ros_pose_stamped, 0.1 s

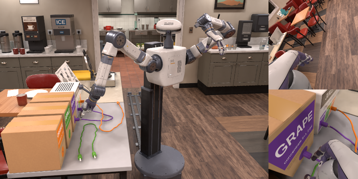R -28 -704 96, -2 -53 -85, -89 40 -23, 22, tips 15 21 124, 15 73 125, 6 43 72, -10 41 62, -22 40 57. L 397 53 473, 0 0 -100, -100 0 0, 96, tips 15 12 123, 21 -106 124, 4 -106 125, -13 -107 122, -28 -104 102. Base. Camera 1227 -1285 739, -73 59 -33, 63 78 0
right_pose: {position: {x: -0.0280, y: -0.7042, z: 0.0962}, orientation: {x: 0.496, y: -0.823, z: 0.232, w: 0.151}}
right_gripper: {position: 0.0220}
right_thumb: {thumb_x: 0.0151, thumb_y: 0.0210, thumb_z: 0.1238}
right_index: {index_x: 0.0149, index_y: 0.0733, index_z: 0.1253}
right_middle: {middle_x: 0.0064, middle_y: 0.0428, middle_z: 0.0723}
right_ring: {ring_x: -0.0099, ring_y: 0.0412, ring_z: 0.0623}
right_little: {little_x: -0.0220, little_y: 0.0398, little_z: 0.0571}
left_pose: {position: {x: 0.3972, y: 0.0525, z: 0.4730}, orientation: {x: 0.707, y: -0.707, z: 0.000, w: 0.000}}
left_gripper: {position: 0.0960}
left_thumb: {thumb_x: 0.0150, thumb_y: 0.0120, thumb_z: 0.1231}
left_index: {index_x: 0.0211, index_y: -0.1057, index_z: 0.1242}
left_middle: {middle_x: 0.0040, middle_y: -0.1062, middle_z: 0.1253}
left_ring: {ring_x: -0.0126, ring_y: -0.1069, ring_z: 0.1215}
left_little: {little_x: -0.0282, little_y: -0.1044, little_z: 0.1022}
base: {forward: 0.0000, left: 0.0000, turn_left: 0.000}

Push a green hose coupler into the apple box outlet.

right_pose: {position: {x: 0.0048, y: -0.7149, z: 0.1001}, orientation: {x: 0.568, y: -0.776, z: 0.235, w: 0.141}}
right_gripper: {position: 0.0212}
right_thumb: {thumb_x: 0.0154, thumb_y: 0.0214, thumb_z: 0.1238}
right_index: {index_x: 0.0148, index_y: 0.0724, index_z: 0.1254}
right_middle: {middle_x: 0.0063, middle_y: 0.0436, middle_z: 0.0739}
right_ring: {ring_x: -0.0100, ring_y: 0.0402, ring_z: 0.0658}
right_little: {little_x: -0.0215, little_y: 0.0393, little_z: 0.0591}
left_pose: {position: {x: 0.3966, y: 0.0515, z: 0.4733}, orientation: {x: 0.707, y: -0.707, z: 0.000, w: 0.000}}
